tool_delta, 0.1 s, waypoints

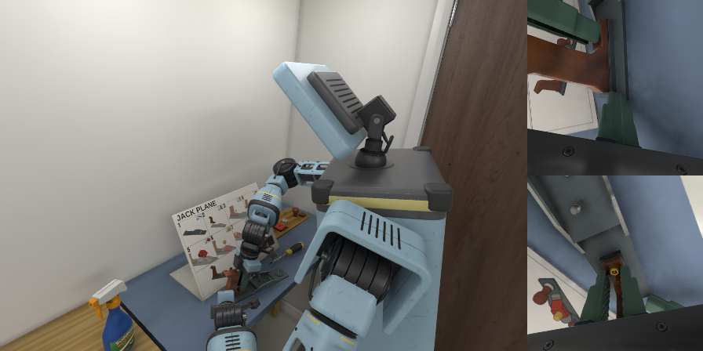R -38 722 805, -18 98 -8, 46 1 -89, 15. L -87 739 731, -15 58 80, 11 82 -57, 0. Base. Camera 760, 2 36 93, 100 -6 0

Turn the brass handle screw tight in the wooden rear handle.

R500500501492500466500 L500502501500501498500 B500500500
